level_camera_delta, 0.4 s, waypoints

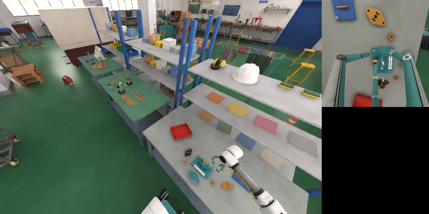R 471 998 285, -1 100 1, -99 -1 -15, 42, tips 0 -27 200, 24 14 200, -24 14 199. Base. Camera 1987, 0 71 71, 100 0 0

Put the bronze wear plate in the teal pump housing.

R547574459499502500501t500500500i500500500m500500500 B500500500
